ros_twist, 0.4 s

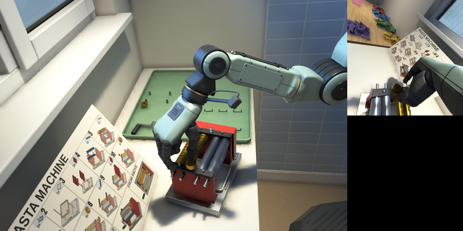R 286 626 157, 0 0 -100, 6 100 0, 18, tips 18 29 149, 20 80 150, 8 52 89, -14 48 80. Base. Camera -212 913 720, 70 -40 -59, -56 -82 -11

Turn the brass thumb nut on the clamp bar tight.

twist: {linear: {x: -0.027, y: -0.023, z: 0.000}, angular: {x: 0.00, y: 0.00, z: 0.00}}
gripper: {position: 0.015}
thumb: {thumb_x: 0.002, thumb_y: 0.003, thumb_z: 0.000}
index: {index_x: 0.000, index_y: 0.000, index_z: 0.000}
middle: {middle_x: 0.000, middle_y: 0.000, middle_z: 0.000}
ring: {ring_x: 0.000, ring_y: 0.000, ring_z: 0.000}
cmd_vel: {linear: {x: 0.000, y: 0.000}, angular: {z: 0.000}}
